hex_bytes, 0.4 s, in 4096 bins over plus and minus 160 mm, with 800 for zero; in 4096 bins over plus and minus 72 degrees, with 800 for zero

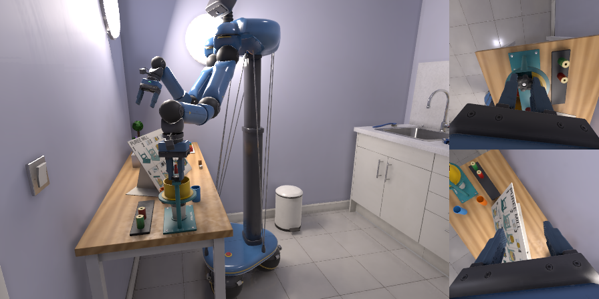R -403 104 1351, -28 87 -40, -95 -18 25, 70. L -174 316 862, 0 100 0, -99 0 12, 26. Base. Camera 526, -1 25 97, 100 2 0

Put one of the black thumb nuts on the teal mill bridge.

8008008008008008004138058078018008007F594B800800800
